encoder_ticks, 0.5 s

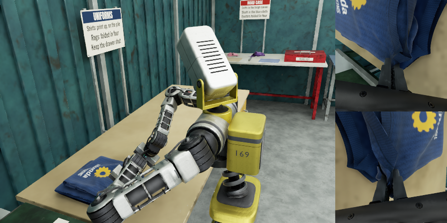R joints 88 21 -116 118 37 -78 22, 436 -52 902, 62 0 -78, 78 -1 62, 8. L joints 62 48 -89 128 26 -81 -5, 431 151 905, 61 0 -79, -79 0 -61, 3. Torso joints 445. Base. Camera -169 885 1620, 39 -84 -37, -92 -40 -5
3055,2292,725,3390,2467,1157,2300,8,2754,2598,1040,3503,2342,1129,1987,3,445,0,0,2048

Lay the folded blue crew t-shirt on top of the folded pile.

3044,2284,710,3403,2423,1132,2329,5,2752,2601,1010,3513,2291,1135,2016,0,446,0,0,2048
